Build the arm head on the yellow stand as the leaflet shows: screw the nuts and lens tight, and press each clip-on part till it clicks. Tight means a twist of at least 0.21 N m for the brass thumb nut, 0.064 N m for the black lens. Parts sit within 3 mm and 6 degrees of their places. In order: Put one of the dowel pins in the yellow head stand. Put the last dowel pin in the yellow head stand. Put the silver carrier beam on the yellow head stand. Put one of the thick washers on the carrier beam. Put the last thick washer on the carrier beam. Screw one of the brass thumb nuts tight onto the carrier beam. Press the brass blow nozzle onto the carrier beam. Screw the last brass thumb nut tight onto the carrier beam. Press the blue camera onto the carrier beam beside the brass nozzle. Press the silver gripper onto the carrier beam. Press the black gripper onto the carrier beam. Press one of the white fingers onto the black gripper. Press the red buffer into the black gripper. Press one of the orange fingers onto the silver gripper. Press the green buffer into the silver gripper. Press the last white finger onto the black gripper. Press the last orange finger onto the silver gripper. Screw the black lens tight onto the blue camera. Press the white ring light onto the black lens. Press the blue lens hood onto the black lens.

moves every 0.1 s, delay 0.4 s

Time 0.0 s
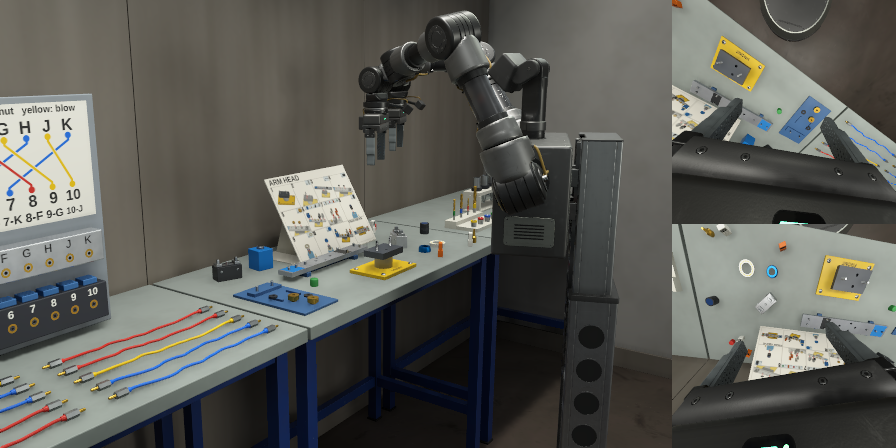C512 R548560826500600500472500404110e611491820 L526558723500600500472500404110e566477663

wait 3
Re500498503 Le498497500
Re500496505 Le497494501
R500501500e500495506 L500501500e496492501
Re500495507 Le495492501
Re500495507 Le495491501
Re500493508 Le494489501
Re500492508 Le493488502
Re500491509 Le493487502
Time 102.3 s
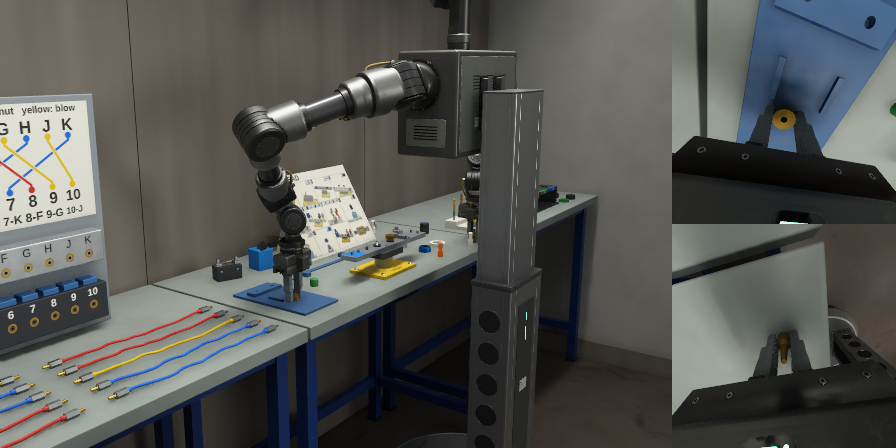C512 R620647853500600500579500439017e654527875 L469645692500600500554500584028e454531651

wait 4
L500493500
L501484501
L506472507500498500500
L512464514500494500500
L520463523500491500500
L526469530500488500500
L530475537500486500500e483499551
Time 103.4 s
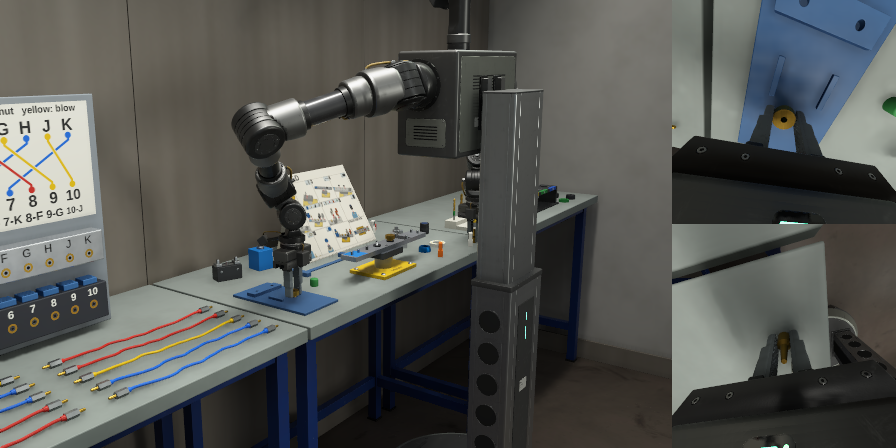C512 R620647853500600500579500439017e654527875 L470639693500600500553500585028e454528649

L532482539499485500500
L533486539499485500500
L533489539500485500500
L535491540500484500500
L535493540500484500500e507504583
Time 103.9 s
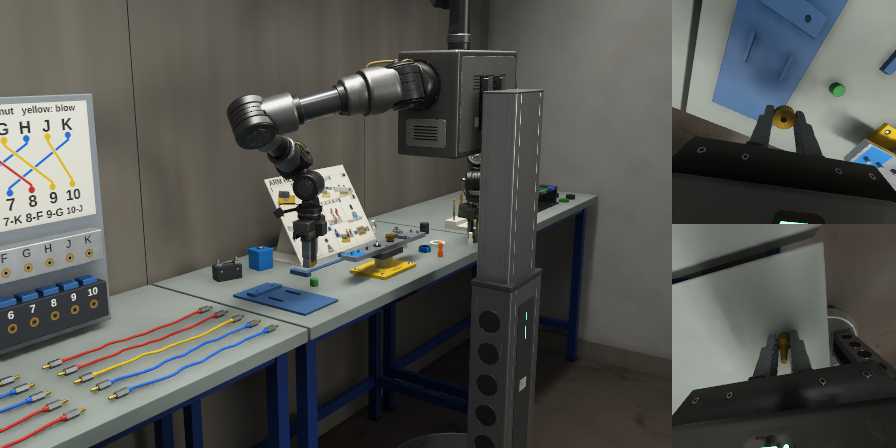C512 R620647853500600500579500439017e654527875 L483623709500600500533500594028e447525668

L535494541500484500500e513501581
L534495541500484499500e520494577
L534496540500483499500e526488575
L534495539500483500500
L534495540500484500500
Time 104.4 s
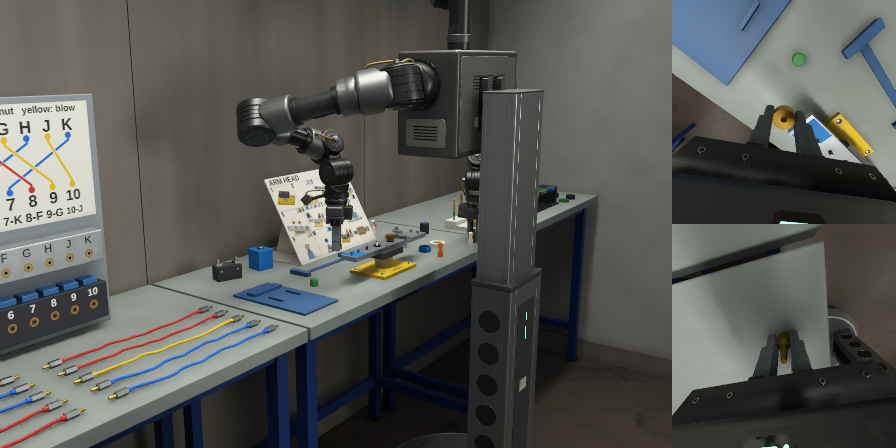C512 R620647853500600500579500439017e654527875 L503619733500600500503500600028e449528710

L535495540500484500500e534495552
L533498538500485500500e534489548
L529501534500487500500e531490539
L519506522500491500500e521500522
L509509511501495499500e508507506
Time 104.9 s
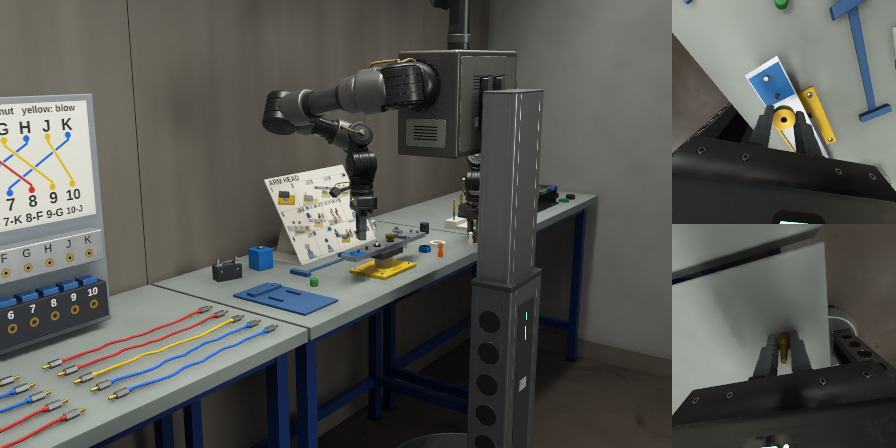C512 R620647853500600500579500439017e654527875 L522617754500600500473500596028e465524744

L502508503
hold
hold
hold
hold
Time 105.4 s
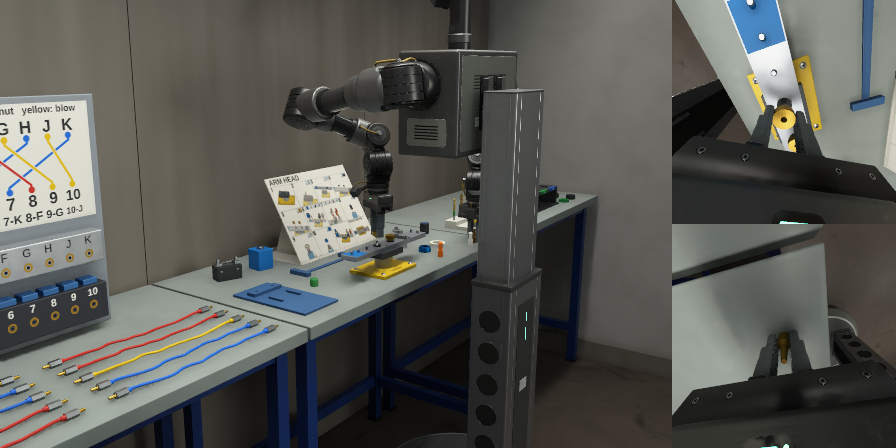C512 R620647853500600500579500439017e654527875 L529620762500600500462500593028e474524755

hold
L500503500
L500506500
L500506500
L500504500500500501500
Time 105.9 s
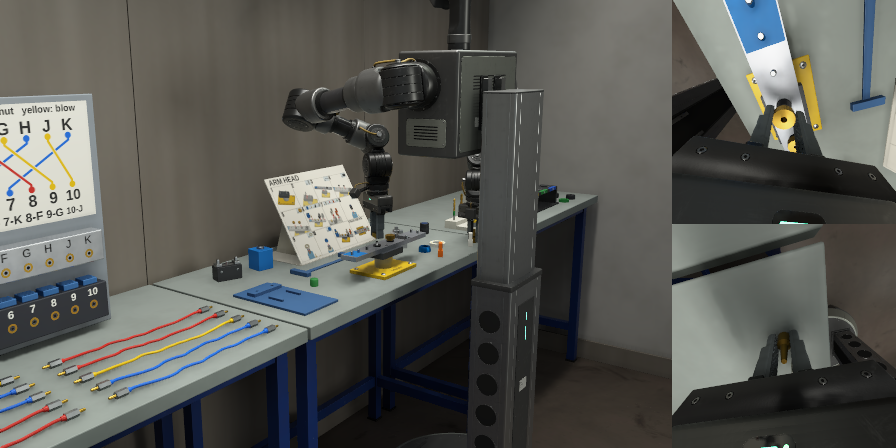C512 R620647853500600500579500439017e654527875 L529620762500600500462500593028e474524754

L500505500
L500506500
L500505500
hold
hold
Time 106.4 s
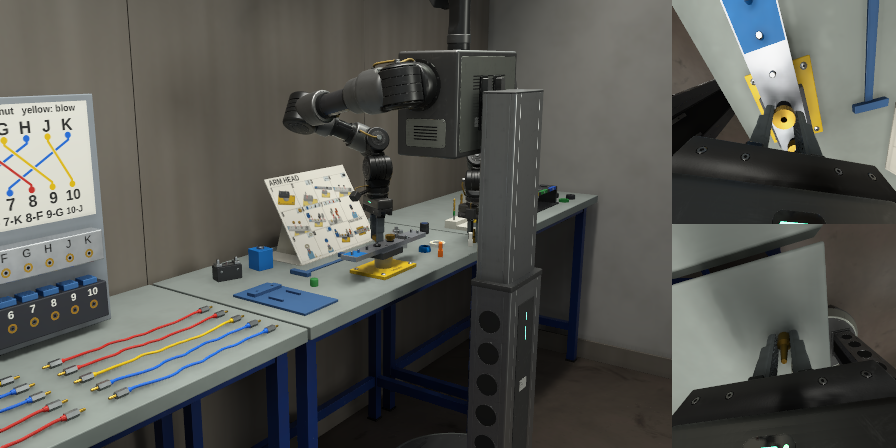C512 R620647853500600500579500439017e654527875 L529623762499600500462500593028e475526755

L500500500500500500500
L500500500500501500500
L501500500500507500500
L501500500500516500500
L501500500500531500500
L501500500500544500500
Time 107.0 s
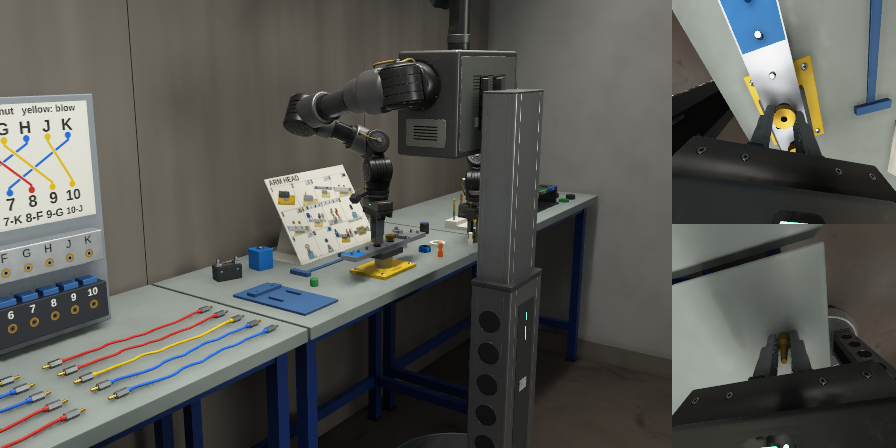C512 R620647853500600500579500439017e654527875 L529624762500600500463500593027e475527754

L501500500500550500500e503492505
L501500500500552500500
L501500500500552500500
L501500500500552500500
L501500501500552500500e499500500
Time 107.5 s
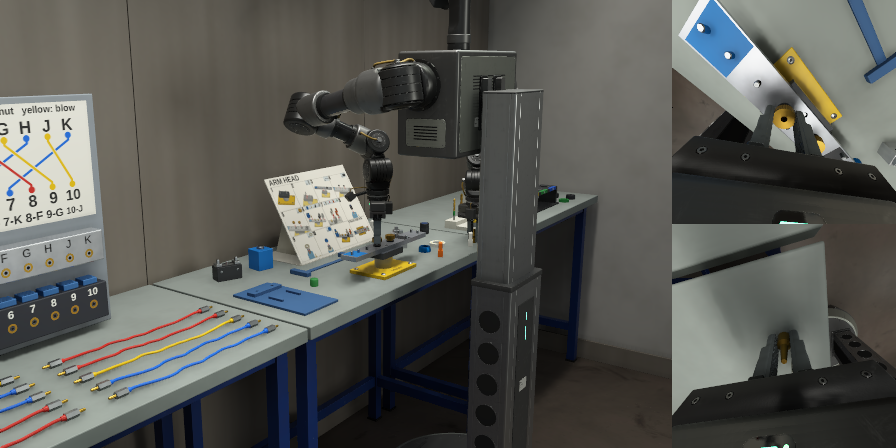C512 R620647853500600500579500439017e654527875 L529624762500600500523500597027e476525755

L501500501500552500500e499504498
L501500501500552500500
L501500501500553500500
L501500501500552500500
L501500501500552500500e500500500
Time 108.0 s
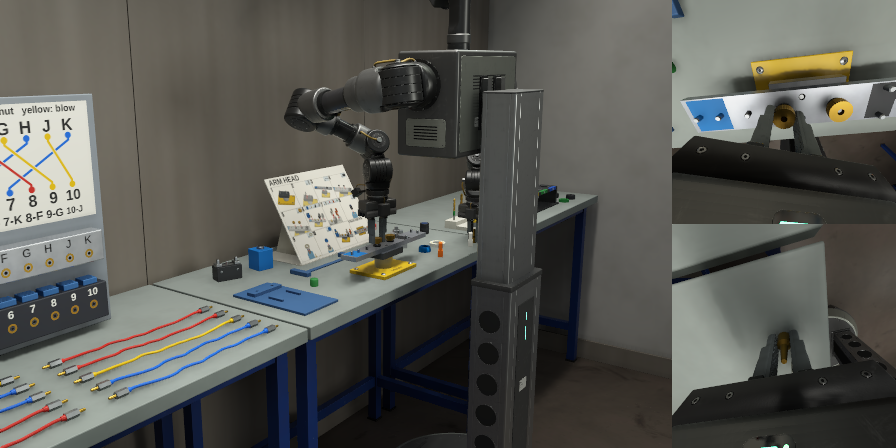C512 R620647853500600500579500439017e654527875 L529624762500600500592500539027e476524756

L501500501500553500500e498505497
L501500501500552500500
L501500501500552500500
L502500501500553500500
L502500501500553500500
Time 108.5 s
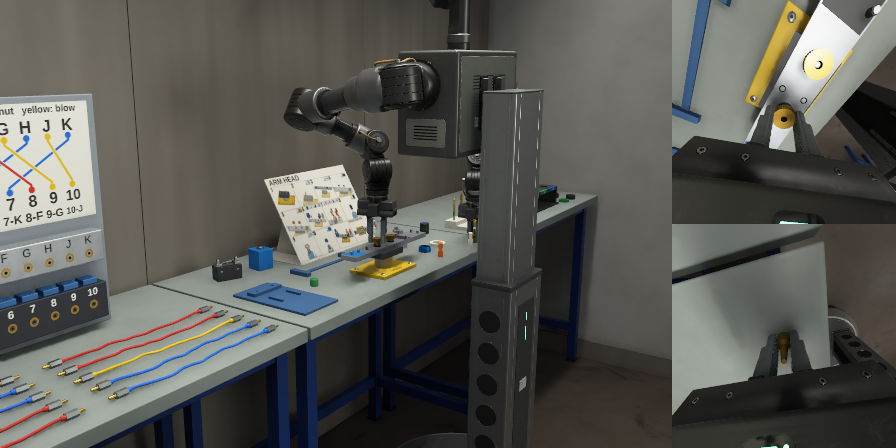C512 R620647853500600500579500439017e654527875 L529624762500600500585500447027e476524756

L502500501500552500500e500504499
L502500500500552500500
L502500500500552500500
L502500500500553500500
L502500500500550500500
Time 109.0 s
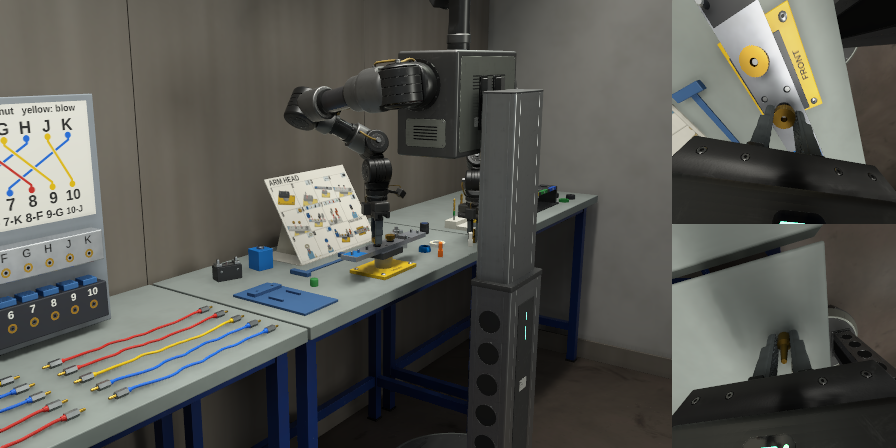C512 R620647853500600500579500439017e654527875 L528624762500600500505500400027e476524756

L502500500500535500500
L502500500500518500515
L501500500500507500500
hold
hold
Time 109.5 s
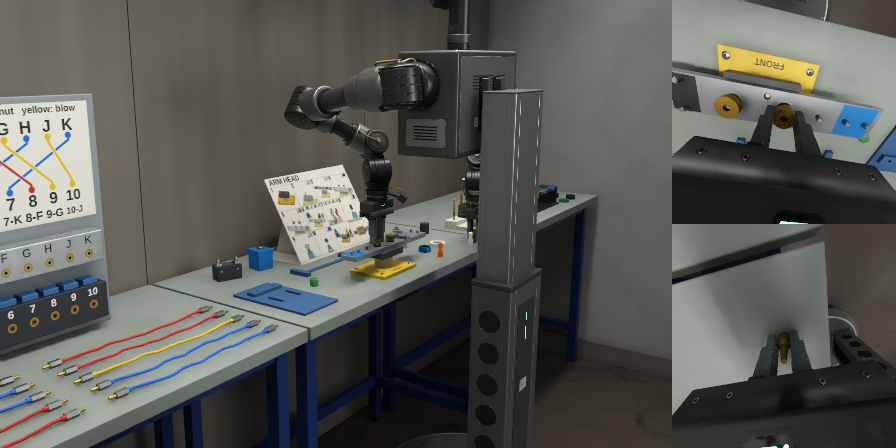C512 R620647853500600500579500439017e654527875 L529624762500600500426500432027e477522757

L500500500500496500500
L500500500500477500500
L500500499500456500500
L500500499500445500500
L500500500500443500500
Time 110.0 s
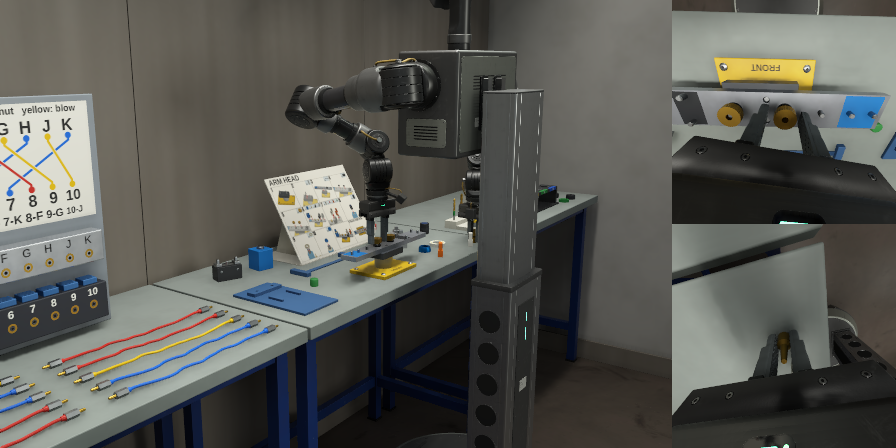C512 R620647853500600500579500439017e654527875 L529624762500600500425500434042e477522757

L500500500500443500500e499505497
L499500500500444500500
L500500500500444500500
L500500500500443501500
L500500500500443501500
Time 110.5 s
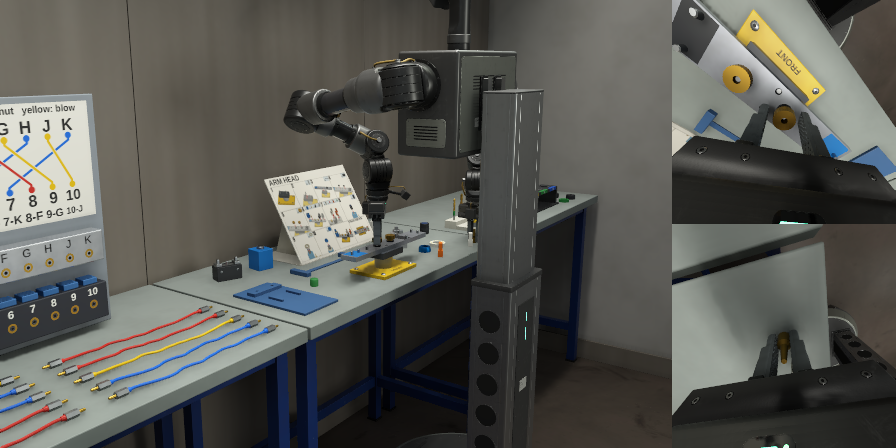C512 R620647853500600500579500439017e654527875 L529624762500600500518500402042e475526755

L500500500500443500500
L500500500500442500500e499505497
L500500499500443500500
L500500499500444500500
L500500499500444501500e501499502
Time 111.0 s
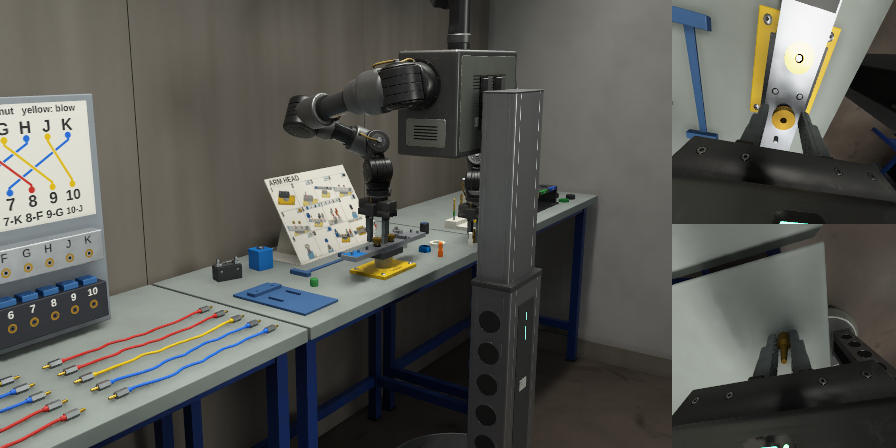C512 R620647853500600500579500439017e654527875 L529624762500600500590500457042e474530753

L500500500500443501500e503491507
L500499500500443500500
L500499500500443500500
L500500499500443500500
L500500500500443500500e503495504
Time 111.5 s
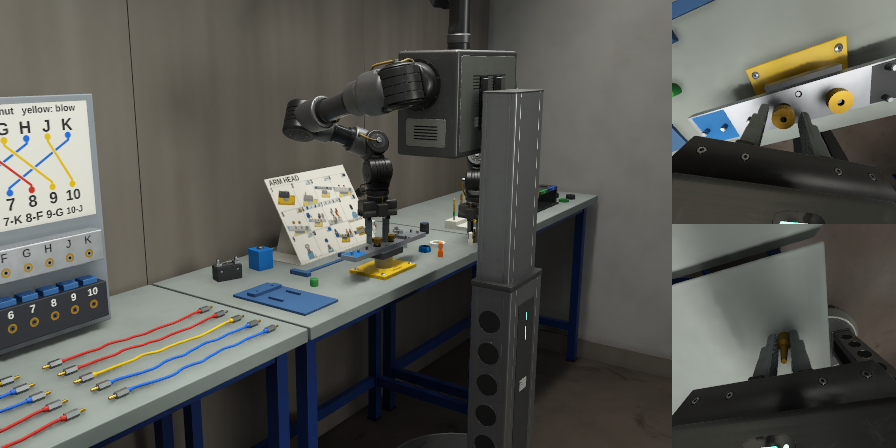C512 R620647853500600500579500439017e654527875 L529624762500600500583500556042e475530753

L500500500500443500500e503491506
L500500500500443501500
L500500499500443500500
L500500499500443500500e498506496
L499500500500442500500e501495503
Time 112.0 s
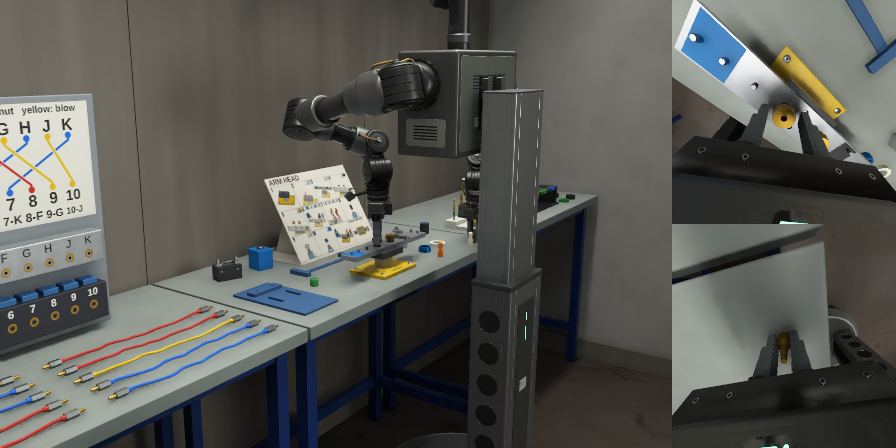C512 R620647853500600500579500439017e654527875 L529624762500600500483500599042e475529753

L500500500500443500500e501493504
L500500500500446500460
L501500500500461500460
L500500500500479500460
L500500500500492500466
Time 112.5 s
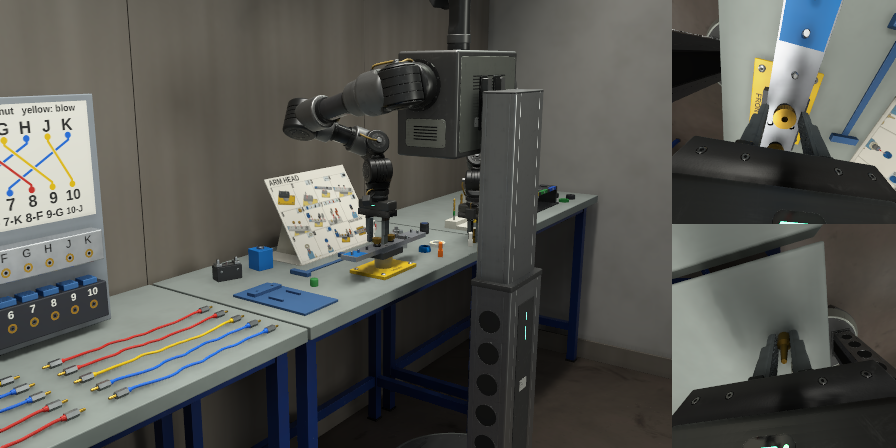C512 R620647853500600500579500439017e654527875 L529624762500600500407500536042e475530753

L501500499
hold
hold
hold
hold
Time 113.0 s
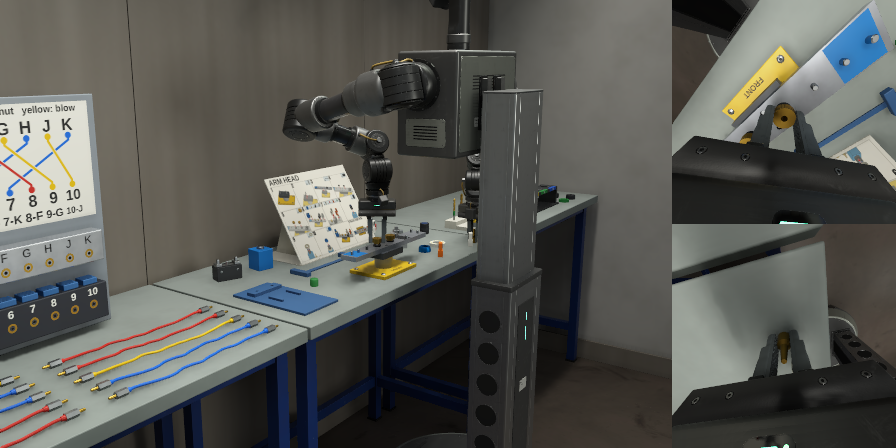C512 R620647853500600500579500439017e654527875 L529624762500600500400500507027e474531752

L501500499500524500500e501495503
L501500499500547500500
L501500499500557500500
L501500499500557500500e502493505
L500500499499557500500
L500500499499558500500
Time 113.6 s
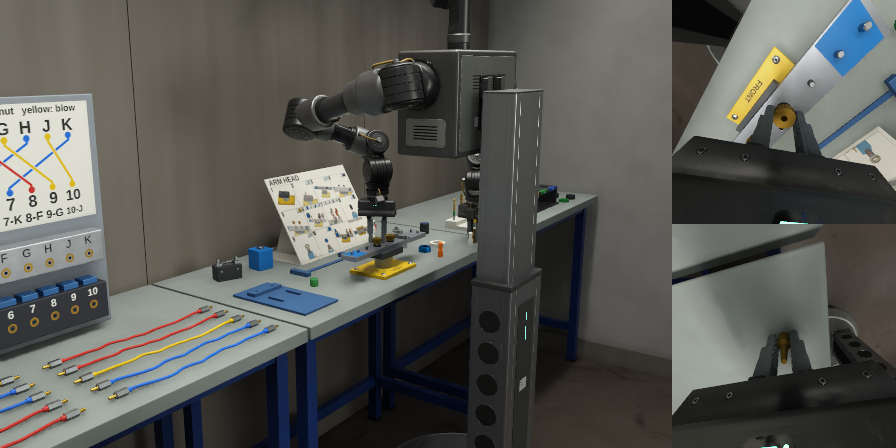C512 R620647853500600500579500439017e654527875 L529624762500600500412500548027e475529753

L500500500500557500500e501492504
L500500500500557500500
L500500500499557500500
L500500500499556500500
L500500501500557500500e500501499
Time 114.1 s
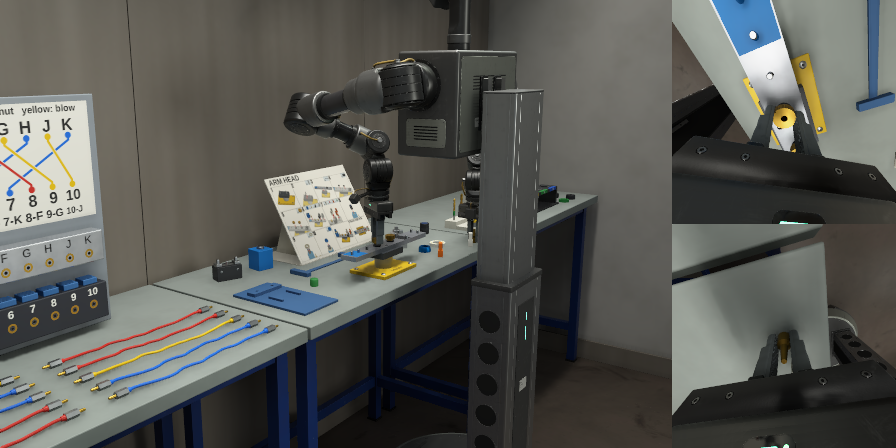C512 R620647853500600500579500439017e654527875 L529624762500600500498500600027e476526755

L500500501500558500500
L500500501500557500500
L500500501500556500500
L501500502500557500500
L501500502500557500500e498506497
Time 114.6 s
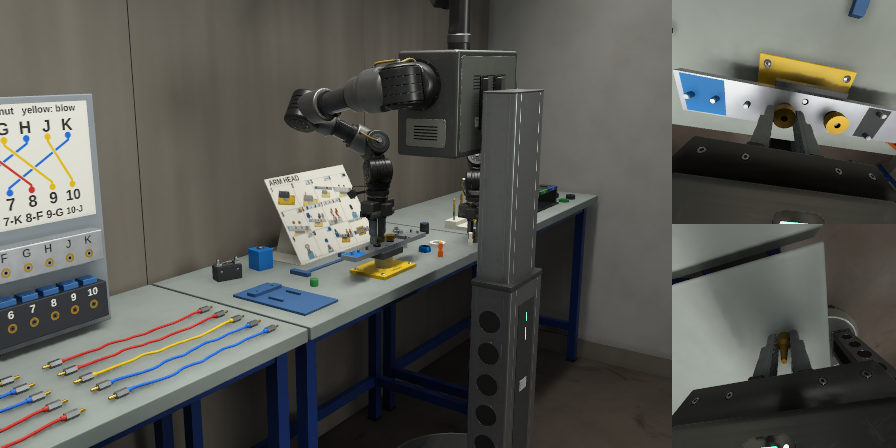C512 R620647853500600500579500439017e654527875 L529624762500600500585500552027e476525756

L501500502500557500500
L501500502500557500500
L502500502500557500500
L502500501500558500500e500501500
L502500501500558500500e500505498
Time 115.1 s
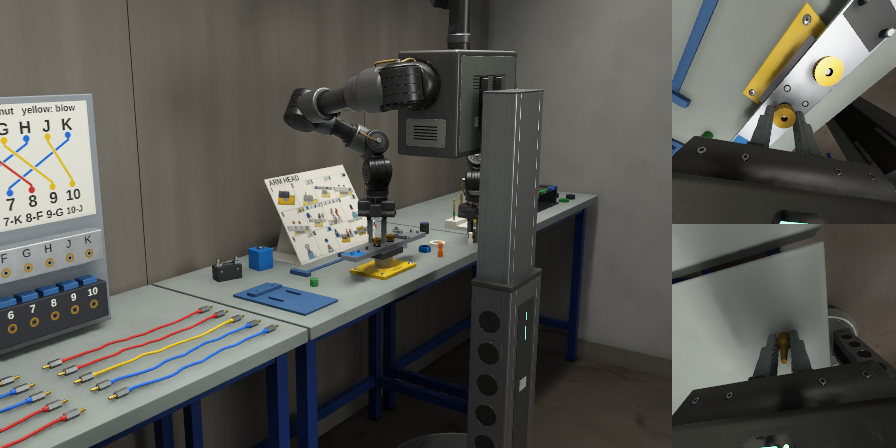C512 R620647853500600500579500439017e654527875 L528624762500600500588500453027e476525756

L502500501500556500500
L502500501500556500500
L503500501500557500500
L503500500500558500500
L502500500500554500500
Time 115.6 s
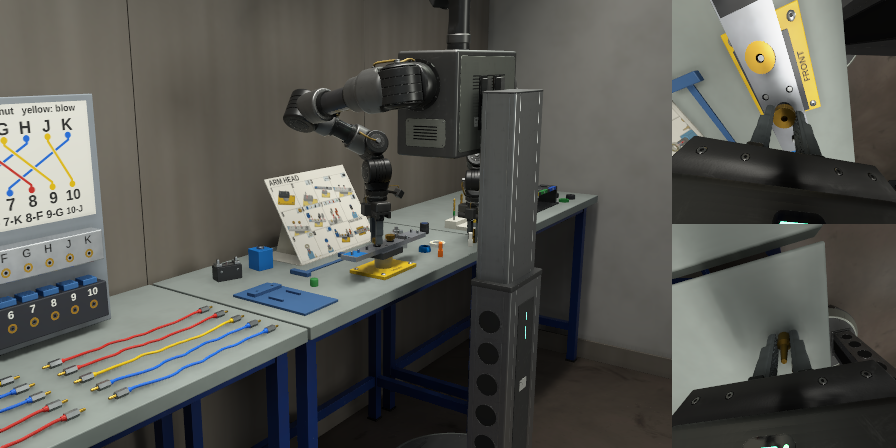C512 R620647853500600500579500439017e654527875 L528624762500600500514500401027e476524756

L502500500500539500500
L502500499500520500515
L502500499500508500500
hold
hold
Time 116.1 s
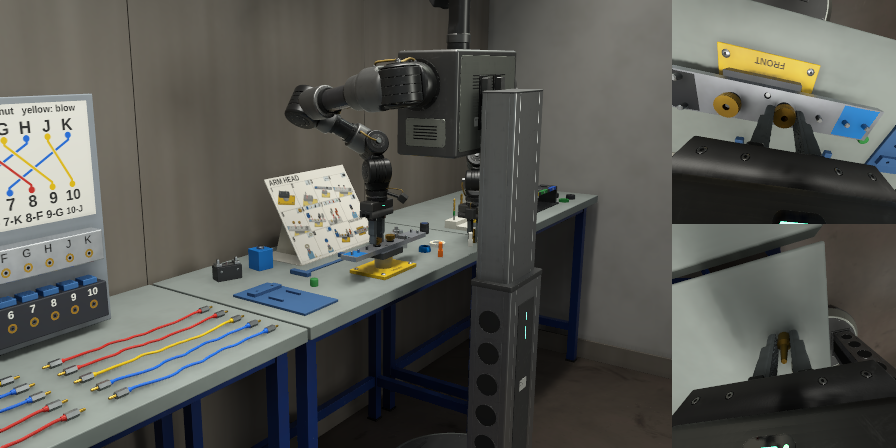C512 R620647853500600500579500439017e654527875 L528624762500600500429500430027e477521758

L500500500500496500500
L500500500500477500500
L500500500500456500500e498503498
L499500500500445500500
L499499500500443500500
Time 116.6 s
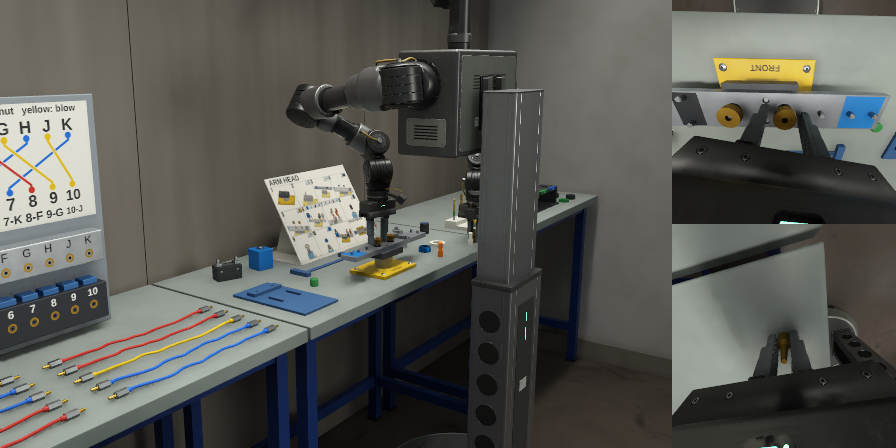C512 R620647853500600500579500439017e654527875 L529624762500600500425500434042e478521758

L500500500500442500500
L500500499500443500500
L500500500500443500500
L500500500500444501500e498505498
L500500500500443501500
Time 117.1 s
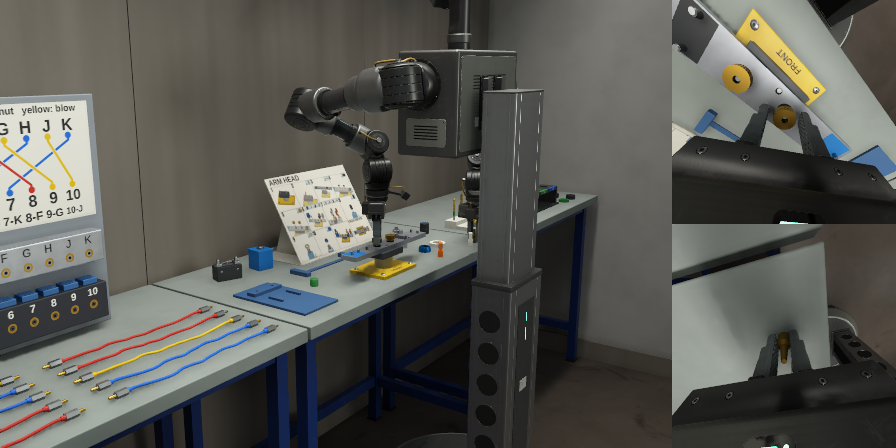C512 R620647853500600500579500439017e654527875 L529624762500600500509500400042e476525756

L501500500501444500500
L500500500501443500500
L500500499500443500500e500505498
L500500499500443500500
L500500500500443500500
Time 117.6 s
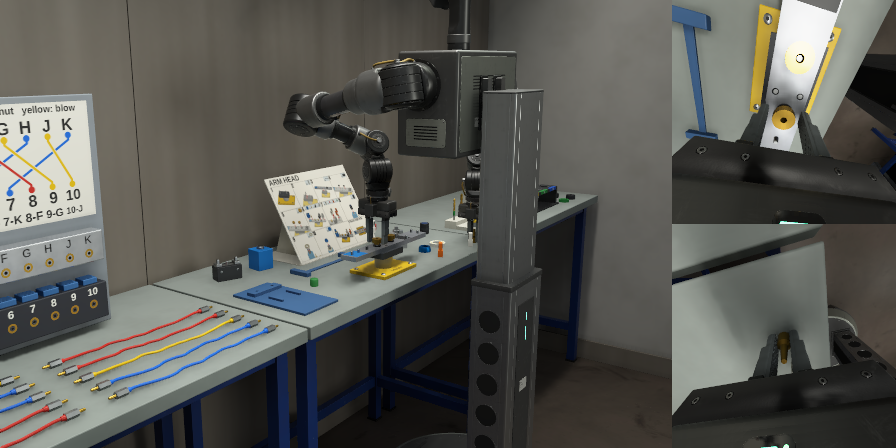C512 R620647853500600500579500439017e654527875 L529624762500600500590500457042e475529753

L500500500500443500500e501503499
L500500500500443500500e503493505
L500500500500443500500
L500500500499443500500
L500500499499443500500e500505498
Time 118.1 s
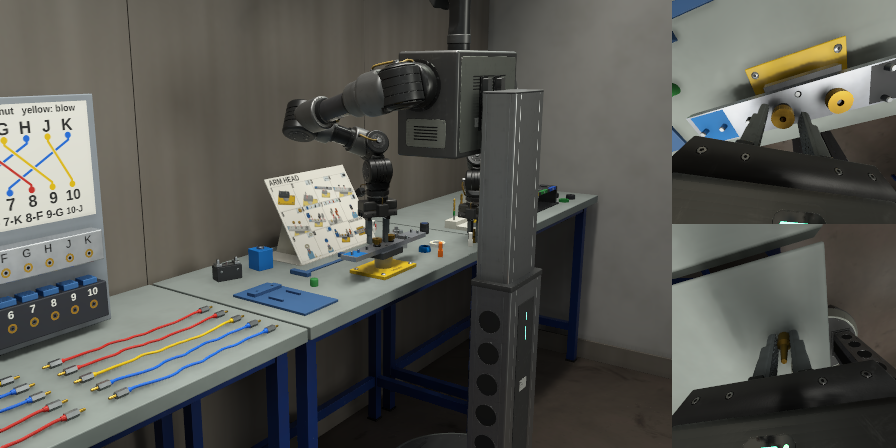C512 R620647853500600500579500439017e654527875 L529624762500600500583500556042e474531752

L500500499500443500500e500500500
L500500500500443500500e502493504
L500499500500443500500
L500499500500443500500
L500500499500443500500e499505497
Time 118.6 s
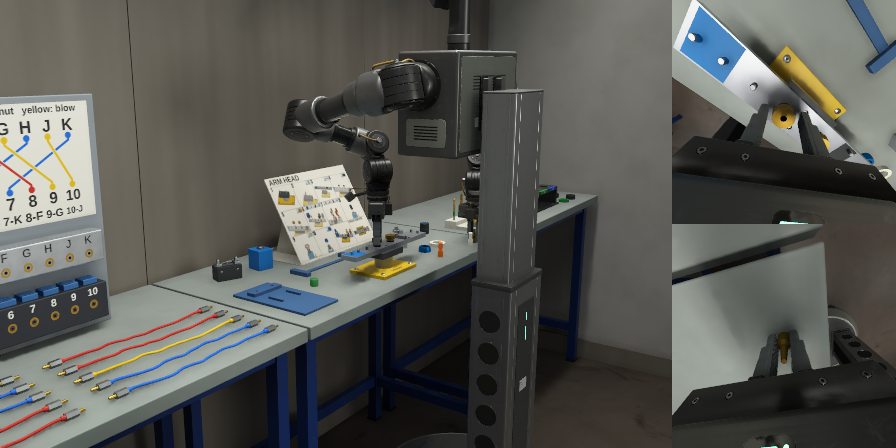C512 R620647853500600500579500439017e654527875 L529624762500600500493500600042e474531752

L500500500500443500500
L500500500500446500460e502494504
L500500500500462500460
L500500500500479500460
L500500499499492500460
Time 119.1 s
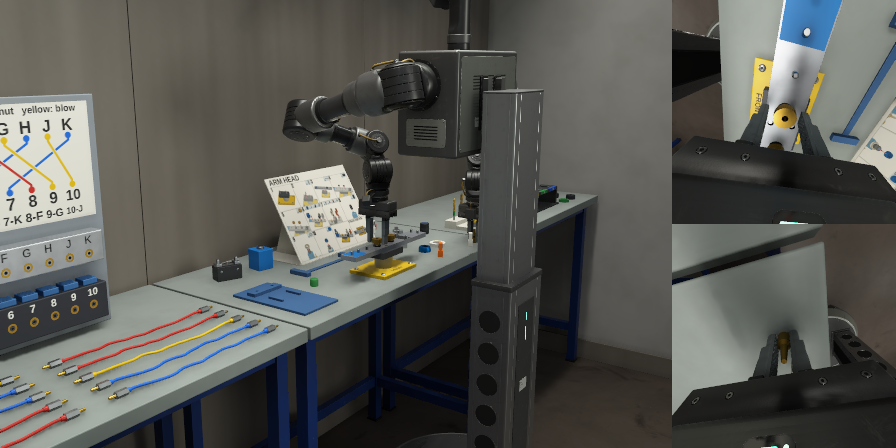C512 R620647853500600500579500439017e654527875 L529624762500600500407500536042e474532752

hold
L501500499500500500500
hold
hold
hold
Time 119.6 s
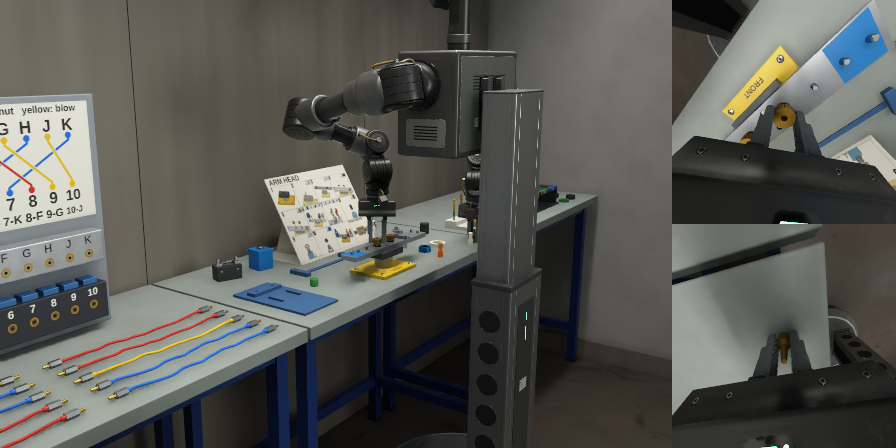C512 R620647853500600500579500439017e654527875 L529624763500600500400500508027e474530753

L501501499500523500500e502496503
L501501499500547500500
L501501499500558500500
L501501499499558500500e502493505
L500501499499557500500
L500501499500558500500
L500501499500557500500e503493505
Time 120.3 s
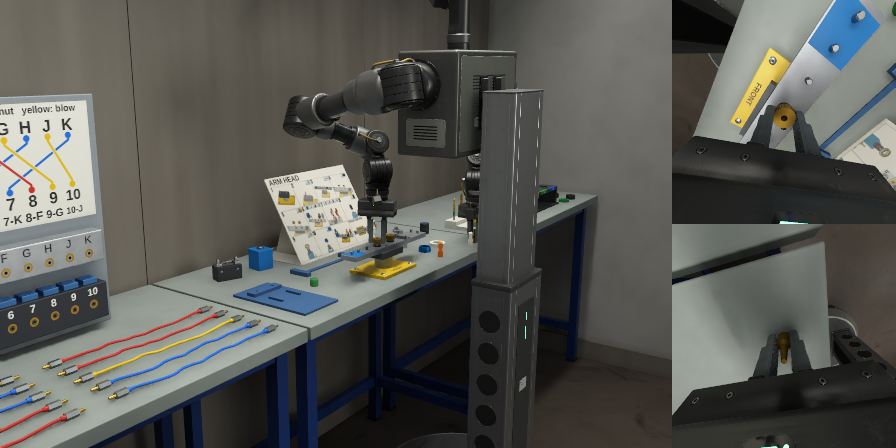C512 R620647853500600500579500439017e654527875 L529624762500600500413500548027e475528754

L500501500499557500500
L500501500499557500500
L500501500500558500500e499504498
L500501501500558500500
L500501501500558500500
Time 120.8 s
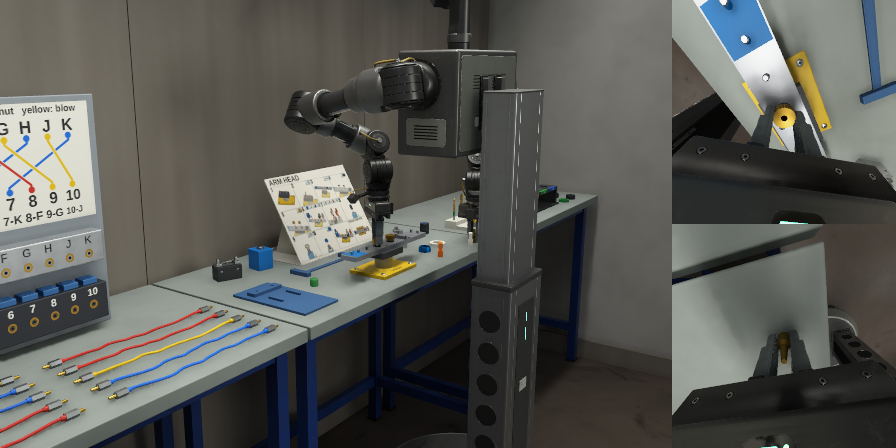C512 R620647853500600500579500439017e654527875 L529624762500600500508500600027e476524756

L500501501500557500500
L500501501500557500500e499503498
L500501502500558500500e497506496
L501501502500557500500
L501501502500558500500
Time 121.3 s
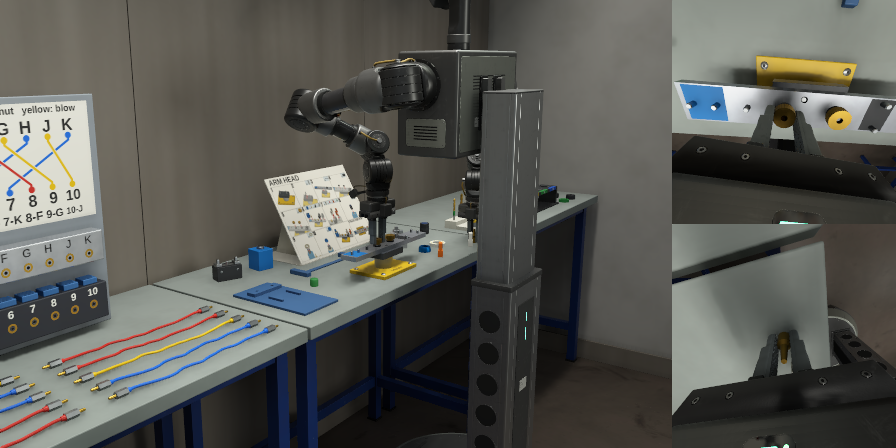C512 R620647853500600500579500439017e654527875 L529624762500600500585500552027e476524757

L501501502500557500500
L502501502500557500500e500504499
L502501502500557500500
L502501501500557500500
L502501501500558500500
